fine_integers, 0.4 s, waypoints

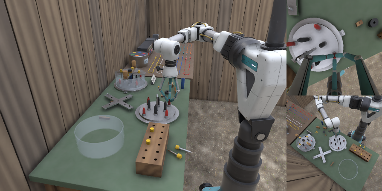R 324 -308 62, 0 0 -100, -96 -28 0, 8, tips 0 -9 198, 9 5 198, -9 7 198. Base. Camera 489 738 625, -2 -89 -45, -100 3 -2
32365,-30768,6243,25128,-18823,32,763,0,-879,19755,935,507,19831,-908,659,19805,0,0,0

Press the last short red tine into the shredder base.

32273,-30720,6076,25131,-18812,17,1214,0,-1148,19765,1115,648,19824,-1045,681,19802,23,12,0
